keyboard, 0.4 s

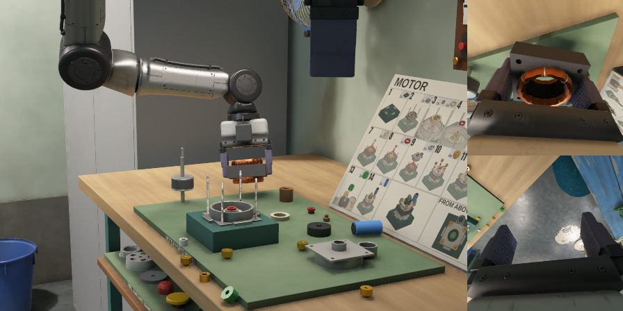R 93 58 708, 0 100 0, -10 0 -99, 94. L 30 353 1496, 7 96 -27, 99 -9 -6, 78. Base. Camera 418, 0 21 98, 100 0 0

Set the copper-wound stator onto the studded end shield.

L> a10 r38 s79 i5 e19 x12
